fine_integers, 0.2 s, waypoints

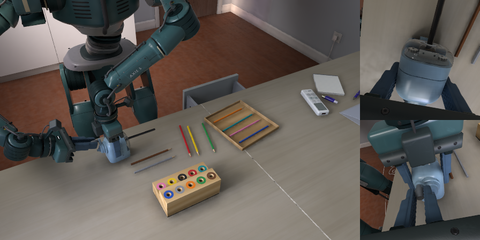R 388 -145 82, -14 89 -43, 99 15 -1, 14. L 395 -85 48, 1 0 -100, 99 16 1, 61. Base. Camera 1124 -171 762, -70 31 -65, 40 91 0
38772,-14455,8222,-13918,-16103,-8643,1362,39468,-8452,4821,20358,23868,150,6085,0,0,0

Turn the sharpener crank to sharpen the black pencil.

41804,-13892,8813,-13837,-16052,-8683,1190,39598,-8262,4424,20281,23915,258,4392,-21,-3,-2
